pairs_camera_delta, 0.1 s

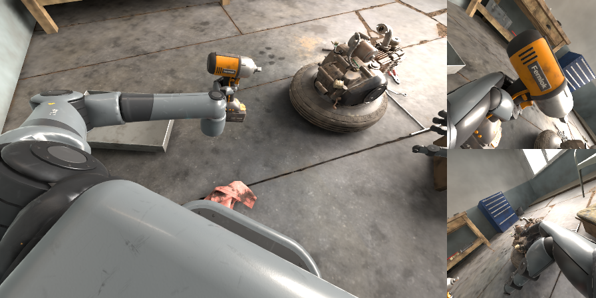R 473 -35 424, -61 -45 65, 74 -62 27, 96, tips 17 -13 122, 29 106 123, 6 107 125, -18 107 121. L 49 -243 692, 77 -46 45, 64 59 -48, 0, tips 8 -47 119, 25 -66 122, 6 -62 122, -15 -71 120. Camera 756, 0 -51 -86

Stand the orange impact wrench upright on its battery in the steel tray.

R: position x=+0 y=+0 z=-1 rotation rx=+0.2 ry=+0.0 rz=+0.0 | L: position x=-55 y=-14 z=-7 rotation rx=+0.5 ry=-1.2 rz=-1.0 thumb thumb_x=+14 thumb_y=-24 thumb_z=-13 index index_x=-1 index_y=+8 index_z=-1 middle middle_x=+0 middle_y=+1 middle_z=+0 ring ring_x=+0 ring_y=+3 ring_z=+0
